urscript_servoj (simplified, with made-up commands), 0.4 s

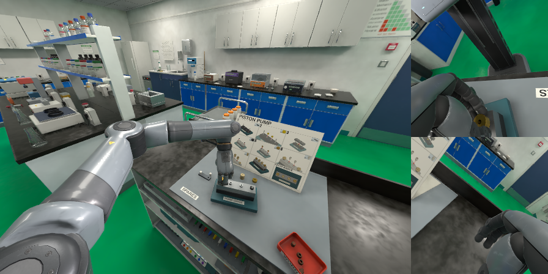R joints 37 125 -45 112 -77 41 -154, 489 -415 221, 0 1 -100, 97 -22 0, 56, tips 17 11 124, 27 83 125, 6 83 124, -16 83 121. L joints 82 53 -78 84 124 -91 -106, 549 144 108, 10 4 -99, 88 47 11, 15, tips 16 -29 123, 25 -60 124, 6 -60 124, -14 -42 56. Torso joints 605. Base. Camera 134 36 583, 78 34 -52, 40 -92 0
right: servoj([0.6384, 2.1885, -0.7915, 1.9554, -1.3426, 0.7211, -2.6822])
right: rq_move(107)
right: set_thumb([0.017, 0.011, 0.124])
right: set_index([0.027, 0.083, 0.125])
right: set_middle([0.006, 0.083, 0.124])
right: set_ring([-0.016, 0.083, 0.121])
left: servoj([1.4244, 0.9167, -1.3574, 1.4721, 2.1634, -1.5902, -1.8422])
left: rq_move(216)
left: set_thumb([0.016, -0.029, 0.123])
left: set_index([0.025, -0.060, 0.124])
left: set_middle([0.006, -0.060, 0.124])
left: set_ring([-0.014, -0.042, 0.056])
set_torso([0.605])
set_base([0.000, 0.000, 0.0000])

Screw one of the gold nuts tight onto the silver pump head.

right: servoj([0.6392, 2.1887, -0.7915, 1.9547, -1.3405, 0.7221, -2.6839])
right: set_index([0.027, 0.082, 0.125])
right: set_ring([-0.015, 0.084, 0.121])
left: servoj([1.4376, 0.8563, -1.3629, 1.4415, 2.1070, -1.7104, -2.0578])
left: rq_move(203)
left: set_thumb([0.016, -0.026, 0.124])
left: set_index([0.025, -0.062, 0.124])
left: set_middle([0.006, -0.063, 0.125])
left: set_ring([-0.013, -0.043, 0.056])
set_base([0.000, 0.000, 0.0005])
